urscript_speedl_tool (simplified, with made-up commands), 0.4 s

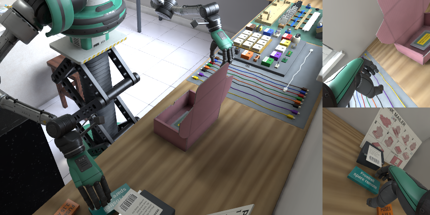R -170 712 426, 6 100 -8, 63 -10 -77, 71, tips 15 4 125, 21 90 125, 4 90 125, -13 91 121, -27 93 108. L 260 631 1005, -1 100 0, -63 0 78, 39, tips 15 -20 124, 21 -74 125, 4 -74 125, -13 -75 121, -28 -77 110. Base. Camera 1535, 1 67 75, 100 -2 0

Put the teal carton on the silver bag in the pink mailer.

right: speedl(in_tool([-0.004, 0.041, 0.083, -0.01, -0.01, 0.02]), a=5)
right: rq_move(66)
right: set_thumb([0.000, 0.000, 0.000])
right: set_index([0.000, 0.000, 0.000])
right: set_middle([0.000, 0.000, 0.000])
right: set_ring([0.000, 0.000, 0.000])
right: set_little([0.000, 0.000, 0.000])
left: speedl(in_tool([0.000, 0.000, 0.000, 0.00, 0.00, 0.00]), a=5)
left: rq_move(150)
left: set_thumb([0.000, 0.000, 0.000])
left: set_index([0.000, 0.000, 0.000])
left: set_middle([0.000, 0.000, 0.000])
left: set_ring([0.000, 0.000, 0.000])
left: set_little([0.000, 0.000, 0.000])
set_base([0.000, 0.000, 0.000])
